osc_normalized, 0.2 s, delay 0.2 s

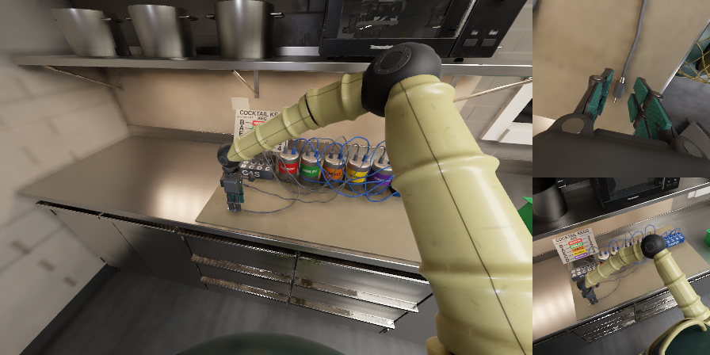R 661 209 63, 0 0 -100, -100 1 0, 36. Base. Camera 137 11 603, 80 10 -60, 13 -99 0

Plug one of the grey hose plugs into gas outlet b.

[-0.001, -0.008, -0.067, 0.000, 0.000, 0.019, 0.48, 0.000, 0.000, 0.000]
